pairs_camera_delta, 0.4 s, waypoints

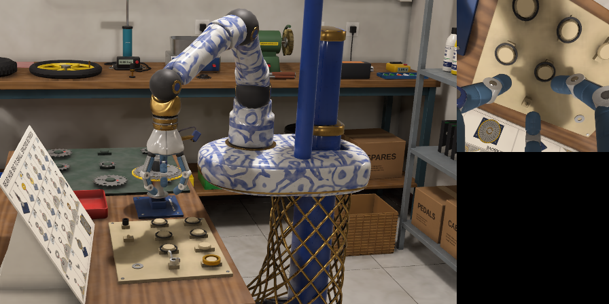R -153 85 1688, -3 96 29, 16 29 -94, 47, tips 0 -34 146, 26 15 146, -26 16 146. Base. Camera 689, 4 -96 -28

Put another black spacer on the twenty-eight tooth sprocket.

position x=+16 y=+109 z=-78 rotation rx=-0.7 ry=-3.9 rz=-1.1 grip=+2 thumb thumb_x=+0 thumb_y=+1 thumb_z=+0 index index_x=+2 index_y=+1 index_z=+1 middle middle_x=-2 middle_y=+0 middle_z=+1 | base forward=+0 left=+0 turn_left=+0.0
